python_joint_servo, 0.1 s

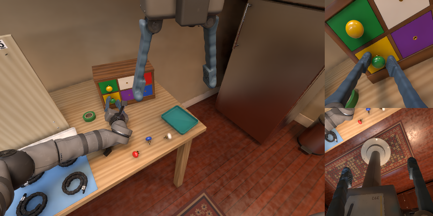R joints 127 33 -81 114 -94 127 -139, 327 -94 1255, 0 0 -100, 5 -100 0, 124. L joints 62 17 -99 73 0 -83 -84, 763 98 870, 98 14 -12, 3 -77 -64, 34. Camera 100 -18 1430, 70 -16 -70, -22 -98 0
right.servo_j([2.223, 0.575, -1.412, 1.995, -1.634, 2.219, -2.435])
right.gripper.move(0.124)
left.servo_j([1.075, 0.294, -1.720, 1.269, -0.002, -1.441, -1.468])
left.gripper.move(0.034)

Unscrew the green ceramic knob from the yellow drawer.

left.servo_j([1.178, 0.272, -1.894, 1.273, 0.123, -1.491, -1.928])
